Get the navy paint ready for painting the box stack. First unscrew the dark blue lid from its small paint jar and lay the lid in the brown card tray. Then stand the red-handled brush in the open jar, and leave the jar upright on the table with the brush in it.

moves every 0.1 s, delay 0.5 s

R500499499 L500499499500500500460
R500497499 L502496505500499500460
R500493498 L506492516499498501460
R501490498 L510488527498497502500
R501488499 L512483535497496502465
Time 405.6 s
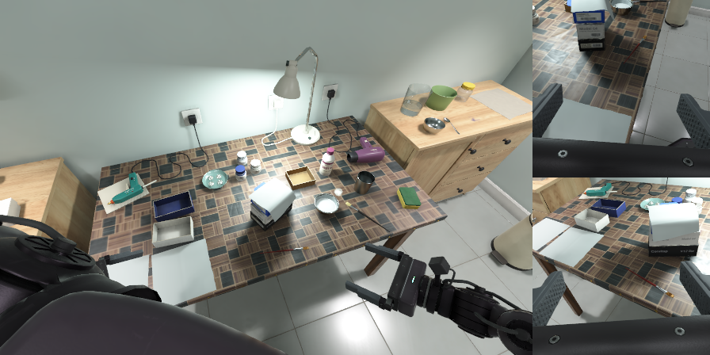C549 R553648307424536555560507579110e615593199 L426657306575545549554502416110e382555290

R501485499 L514480541497495502500
R501483499 L515479543497495503500
R500481498 L515479544497495503500
R500480498 L514479545497495502500
R500478499 L514478545497494502500
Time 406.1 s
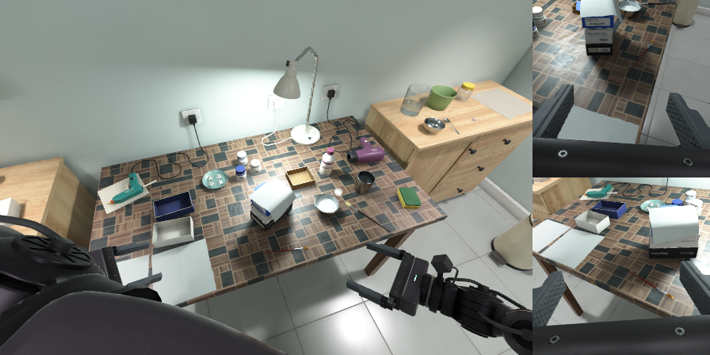C549 R553645307424536554560507579110e616592198 L429654315572547551557501418081e382548288

R500477499 L514478545497494503500
R500477499 L515479544497495503500e499498494
R500477498 L515479545498494502500
R500477498 L514479545498494502500
R500477499 L514479545497494502500
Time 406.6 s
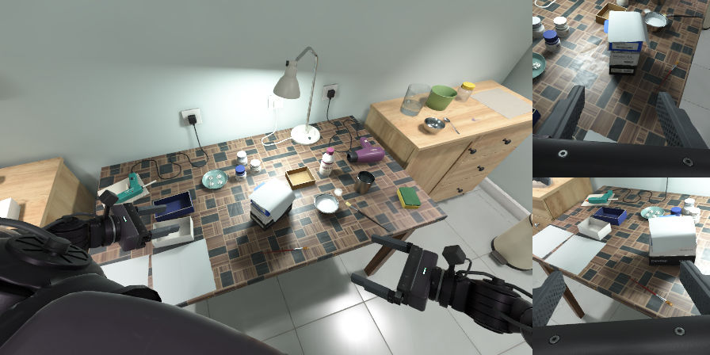C549 R553635307424536554560507579110e617588197 L437643340565553554565499424068e382534282

R500477499 L514478545497494503500
R500477499 L515478545498494503500
R500478498 L515479544498494502500
R501479498 L515479544497494502500
R501480498 L514478544497494502500
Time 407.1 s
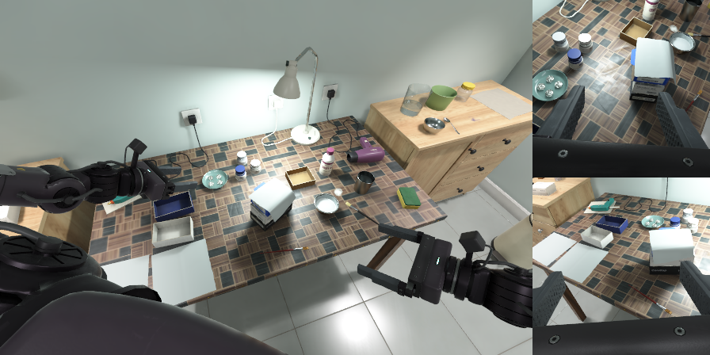C549 R553623307424536555560507579110e619584195 L445631365556559558573498431068e382533280

R500481499 L514478544498494502500
R500482499 L514479544498494503500
R500483498 L515479544498494503500
R500485498 L514479543498494502500
R500486498 L514480541498494502500e538527540
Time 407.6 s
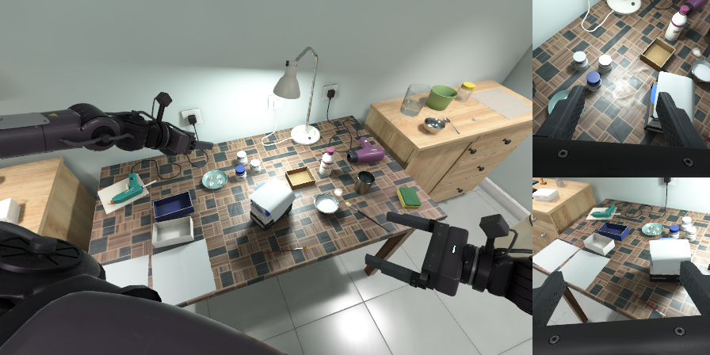C549 R553611307424536555560507579110e621580194 L453620391547564561580498440068e382543288

R500487498 L513482537498495502500e539515537
R501489498 L512483531499496502500
R501490498 L510486525499496502500
R500491497 L507488520500496502500
R500494497 L504492512
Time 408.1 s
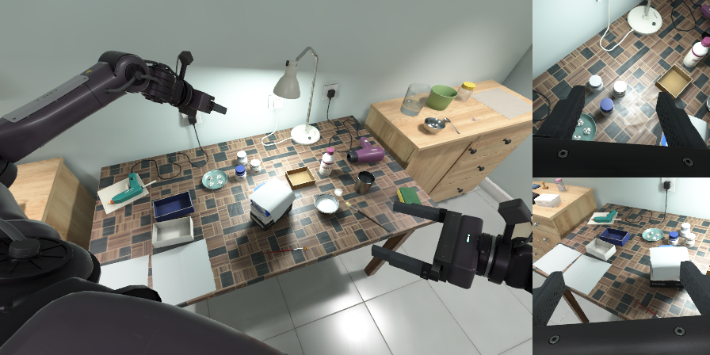C549 R553603307424536555560507579110e621577193 L460610413539567563586498449068e393565306

R500496498
hold
L499499498
hold
R500500499
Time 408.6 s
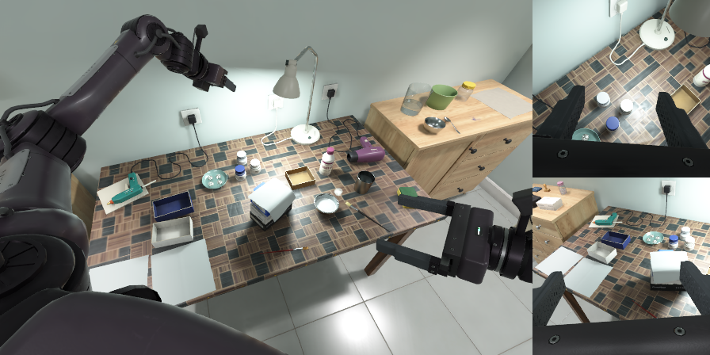C549 R553597307424536554560507579110e622575193 L465602431532570563590500456068e410568321

hold
hold
L500498497
hold
hold
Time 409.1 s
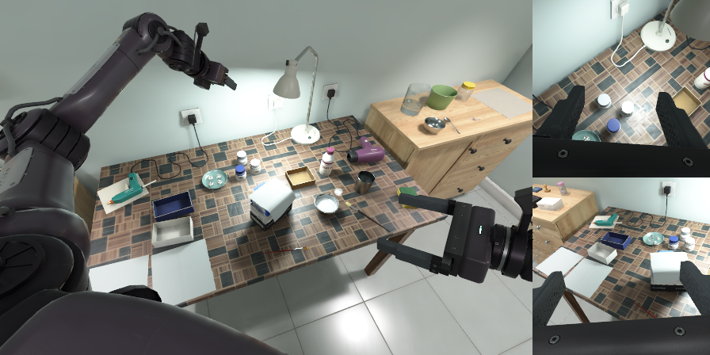C549 R553596307424536554560507579110e622575193 L466601432531570564590500456068e412567322

hold
hold
R501502498 L501501498
R500505498e500506502 L500504498e504505502
R500508498e500511503 L500507498e504509503
R500510498e500515503 L500510498e504512503
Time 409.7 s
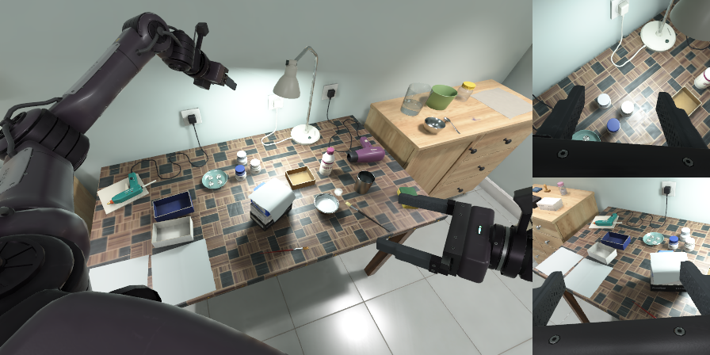C549 R553596307424536554560507579110e622575193 L466601432531570564590500456068e411567322

R500513499e500517503 L500513499e504515502
R500517499e500519503 L500517498e504518502
R500520498e500521502 L500519498e503519502
R500522498e500523502 L500521498e503521502
R500525498e500524502 L500523498e503522502
R501523498e500524502 L500523498e504523502
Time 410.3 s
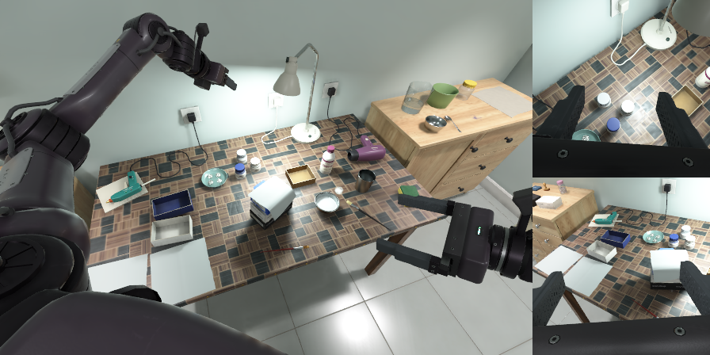C549 R553597307424536554560507579110e622576193 L466601432531570564590500456068e411568322

R501521498e500523502 L500521499e504522502
R500520499e500523503 L501519498e504521502
R500520499e500522503 L500518498e504520502
R500518498e500521502 L500517498e504518502
R500517498e500520502 L500517498e503518502
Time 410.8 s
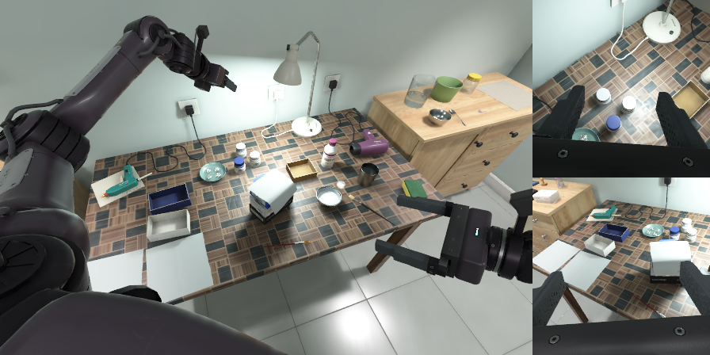C549 R553598307424536554560507579110e622577193 L466602432531570564590500456068e411569321

R500518498e500521502 L500518498e503519502
R500518498e500521502 L500518498e504520502
R500518499e500520502 L500518498e504519502
R500516499e500519503 L500516499e504517502
R501515498e500518502 L500514499e503516503
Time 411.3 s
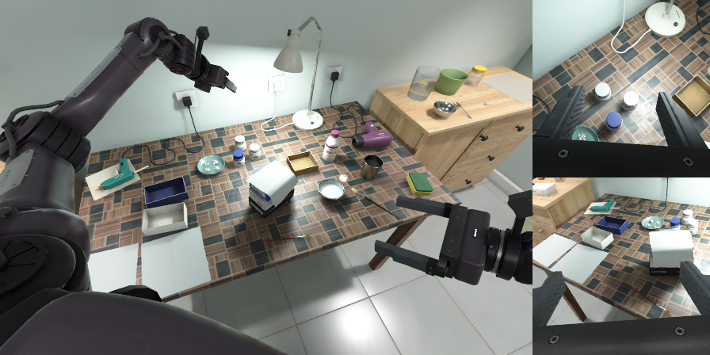C549 R553599307424536555560507579110e622576193 L466603432531570564590500456068e411568321

R500516498e500520502 L501515498e503517503
R500518498e500521503 L500517498e503519502
R500519499e500521503 L500518498e503519502
R500519499e500521502 L500519498e503520502
R500519499e500521502 L500518499e503520502
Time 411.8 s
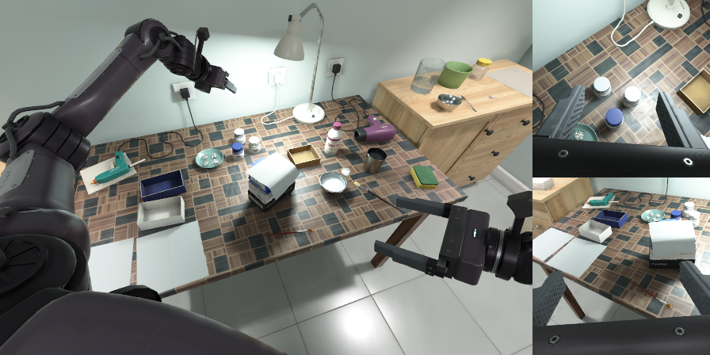C549 R553599307424536555560507579110e622576193 L466603432531570564590500456068e411569321

R500519498e500521502 L500518499e504520502
R501519498e500521502 L500518498e503519502
R500519498e500522502 L500519498e503520502
R500518499e500522502 L500518498e503520502
R500518499e500521502 L500518498e503519502
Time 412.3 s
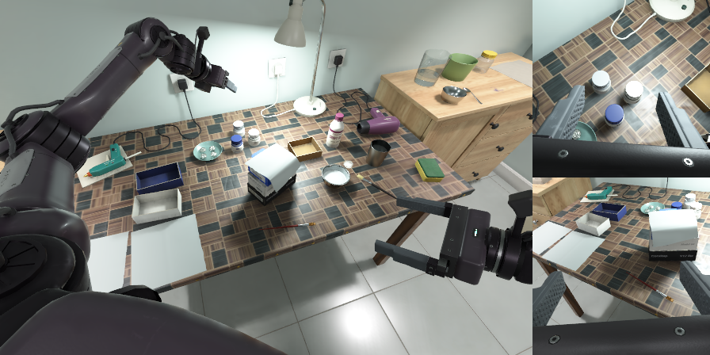C549 R553598307424536554560507579110e622576193 L466603432531570564590500456068e411568322

R501518499e500521502 L500518499e503519502
R500519498e500521502 L500517499e504520502
R500518498e500520502 L500517498e504519502
R500518499e500520502 L500517498e503518502
R500518499e500520502 L500517498e503518502
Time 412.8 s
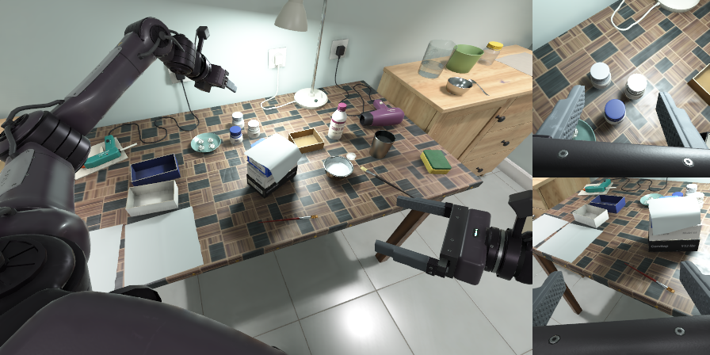C549 R553598307424536554560507579110e622577193 L466603432531570564590500456068e411569322

R500517499e500520502 L500517499e503518502
R500517499e500520502 L500517499e503518502
R500518498e500520502 L500517499e503519502
R500519498e500521502 L500518498e503519502
R500518499e500521502 L500518498e503519502
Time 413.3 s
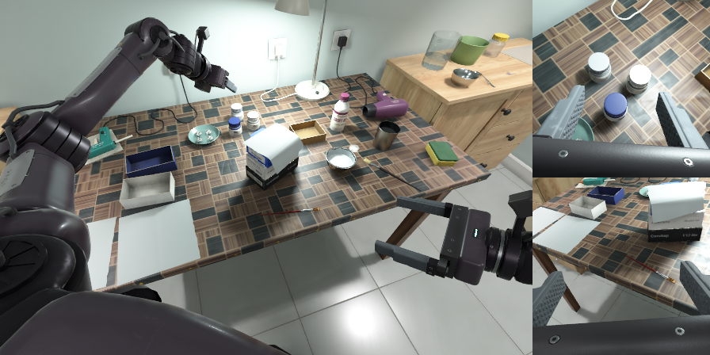C549 R553598307424536554560507579110e622576193 L466603432531570564590500456068e411568322

R501517499e500520502 L500517499e503519502
R501518499e500520502 L500518499e503519502
R500518499e500520502 L501517498e503519502
R500518499e500520502 L500517498e503519502
R500517498e500520502 L500517499e503518502
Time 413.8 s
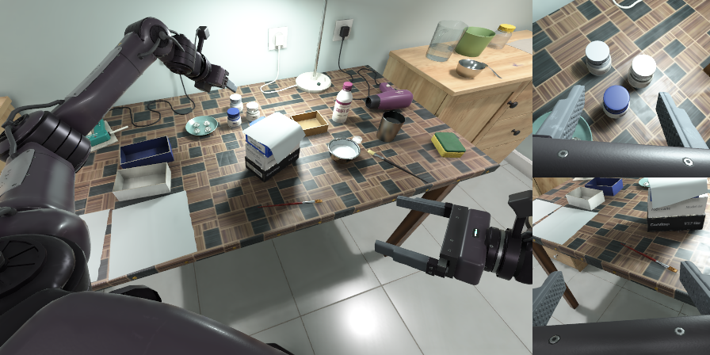C549 R553598307424536554560507579110e622576193 L466603432531570564590500456068e411568322

R500518498e500521502 L500517499e503519502
R500518499e500521502 L500517499e503520502
R500516499e500520502 L500516498e503519502
R500513499e500519502 L500513498e503517502
R500510498e500516502 L500509498e503513502
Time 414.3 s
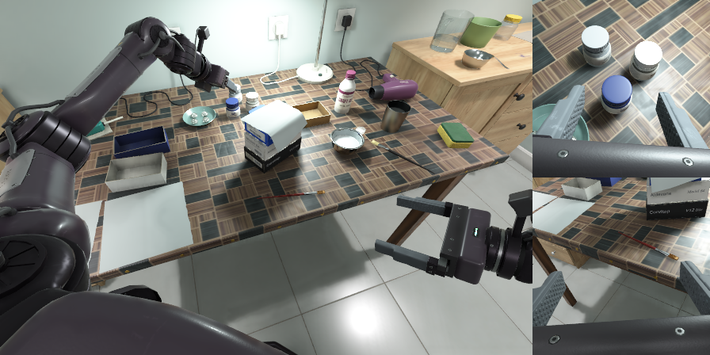C549 R553598307424536554560507579110e622577194 L466603432531570564590500456068e411569322

R500507499e500510502 L500506499e503509502
R500504499e500505502 Le503504502
Re500504502
hold
hold
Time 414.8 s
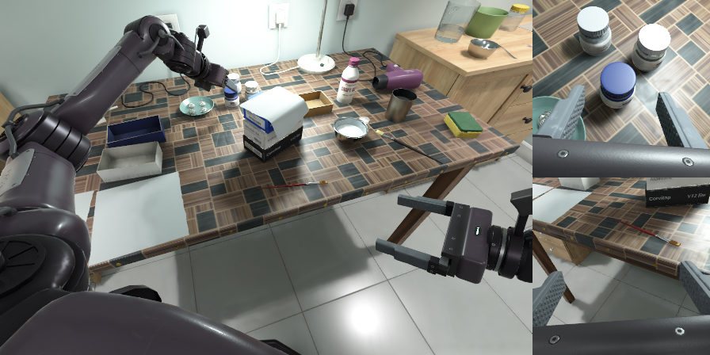C549 R553597307424536555560507579110e622576194 L466602432531570564590500456068e412568322

hold
hold
L502508504
L503516510
L506522514499500500500
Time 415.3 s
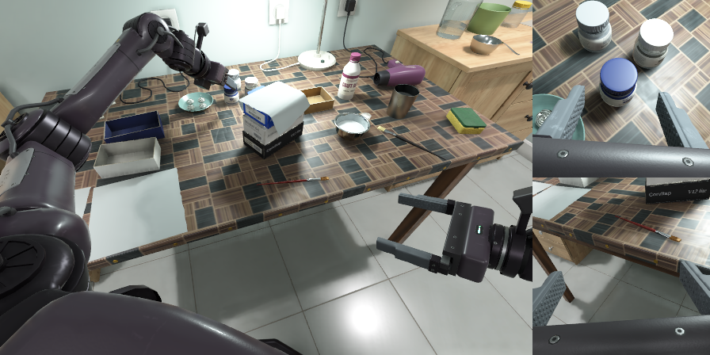C549 R553596307424536554560507579110e622575194 L466601432531570564590500456068e412568322

L507522515
L507522513
L505519511
L505515509
L504510506
L502505502
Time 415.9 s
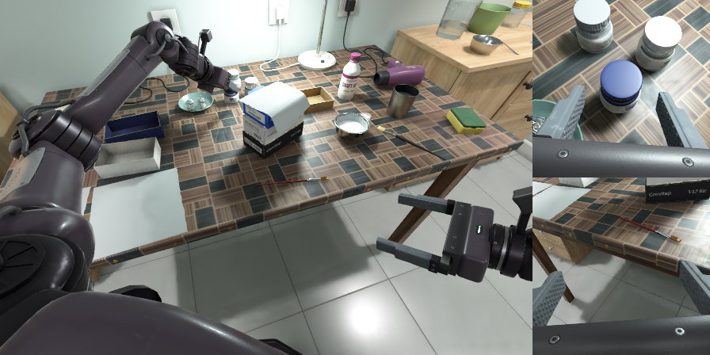C549 R553596307424536554560507579110e622576194 L467607436531571563590500456068e416569324

L500500500
hold
hold
R500500499500500500460 L500499499500500500460
R500500499500500500460 L500499499500500500460
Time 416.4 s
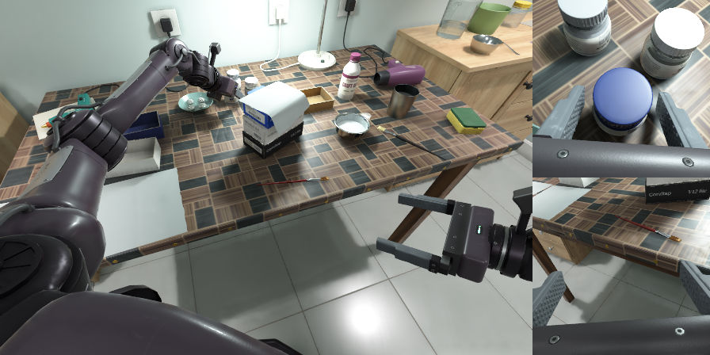C549 R553596307424536554560507579110e622575194 L470617442531571563590500456068e424571327

R500499499500500500460 L500499498500500500460
L500499498501500500460
R500499498501500500469 L500499498501500500460
L500499499500500500490
R500500499500500500500 L500499499500500500490
L500499499500500500490
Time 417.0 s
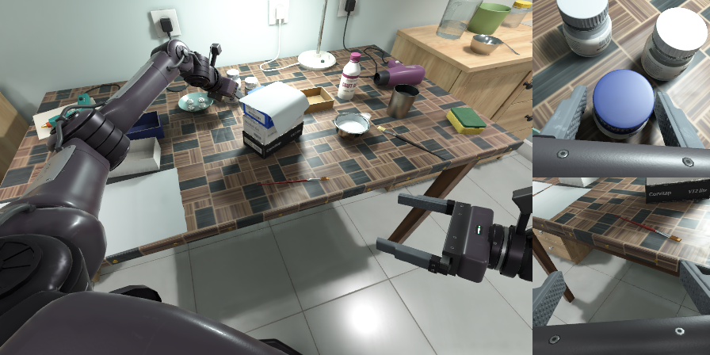C549 R553597307424536554560507579106e622575194 L470617443531571563590500456057e425571328

R501500500500501500500 L500497498
R502500507501506500500 L501487498
R503501514502511500500 L502474497
R504502518502514499500 L506462493500501500500
R505503521503516499500 L510455489500503500500
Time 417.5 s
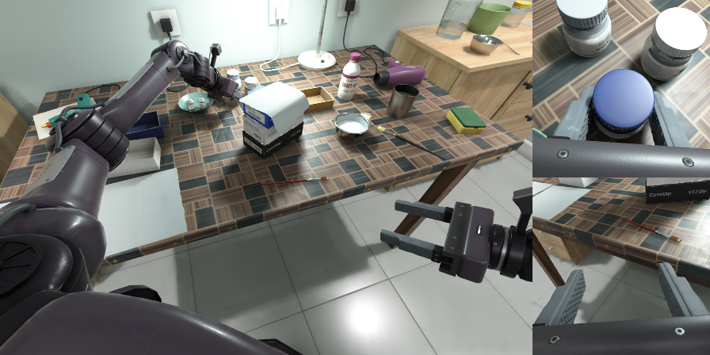C549 R553596307424536555560507580068e622575194 L470617443531571564590500456049e424571328

R505503522503517500500 L514450486500504500500
R504503522503517500500 L517450483500504500500
R504503521504517499500 L519451481500504500500
R505503521504517500500 L519452481500504500500
R504503521504517500500 L520452480500505500500
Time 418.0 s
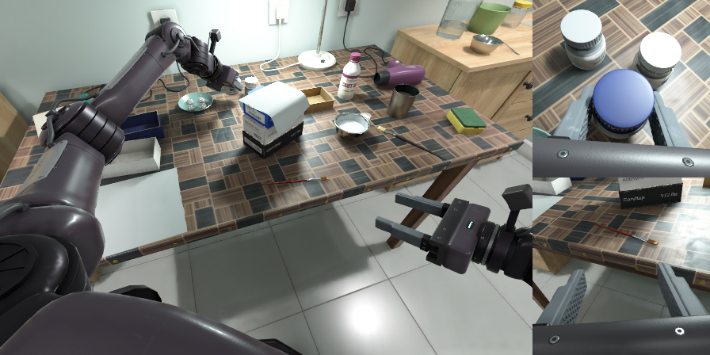C549 R554597313433535565571505570068e621577194 L472608442531571563590500456049e424568328

R503505520503516500500 L521453479500505500500
R501507518502510500500 L524457476499504500500
R499507515501504500500 L528461473500504500500
R498506512 L533469469500504500500e506482500
R498505509 L536478465500505500500e500480498
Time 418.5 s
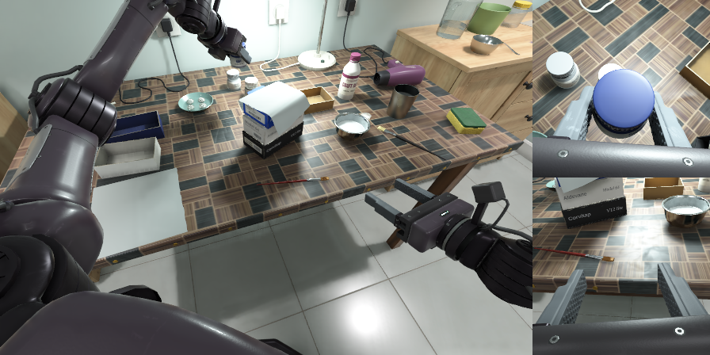C549 R557599327460530587591501542068e619586198 L482579432537570561586500448049e424559329

R498503505 L537487462500505500500e499484498
L539494461500504500500e500486498
L540498461500504500500e500485497
L539500461500505500500e503484498
L538506462499505499500e503486498
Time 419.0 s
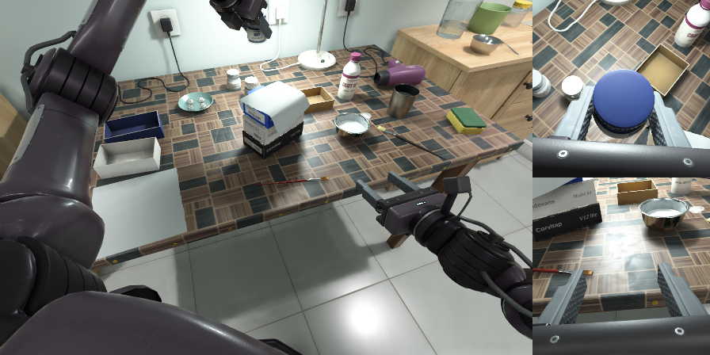C549 R556603336471528592595500530068e614596205 L497559418541571557581500442049e429549331

L538512463499505499500e507490500
L535521466500504500500e510500503
L532529469500504500500e510509505
L526538473500505500500e506515505
L522542477500505500500
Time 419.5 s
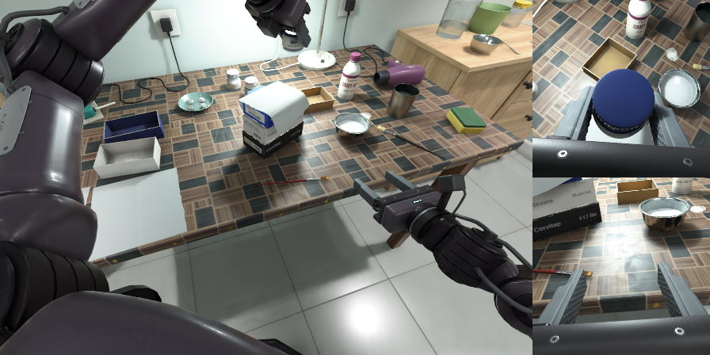C549 R556604337471528592595500530068e613597207 L518557398546571554576500435049e428541329

L519545480500505500500
L518546481500504500500
L518547481500504499500
L517546482500504499500
L514544485501504500500
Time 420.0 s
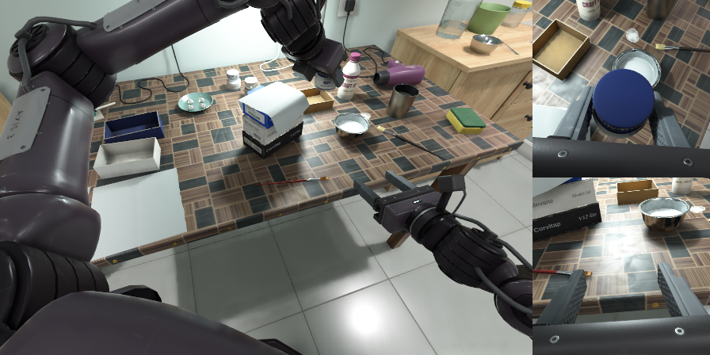C549 R556604337471528592595500530068e613597207 L535573381550571549570500429049e431542331

L512540487501504500500
L509535489500503500500
L505530493
L502523496
L500516498
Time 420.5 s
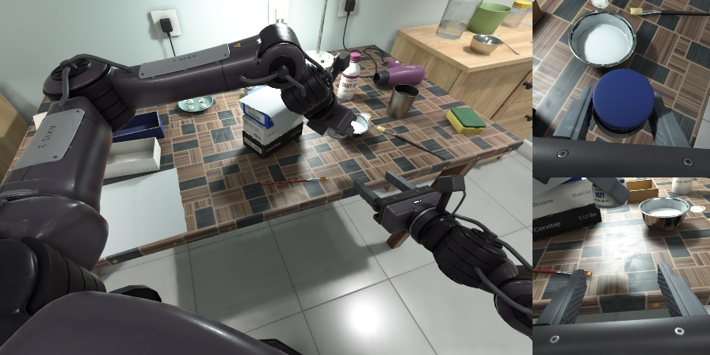C549 R556604337471528592595500530068e613597207 L546599371554571545565499424049e433553332

L500508499
hold
hold
L499500499500501500517
hold
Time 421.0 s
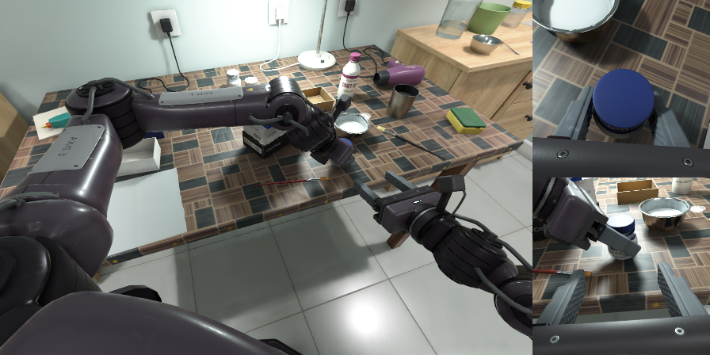C549 R556604337471528592595500530068e613597207 L549616368555571544562500422049e435561332

L499500500500500500500
hold
hold
hold
L500498499501502502500
L499496498504513513500
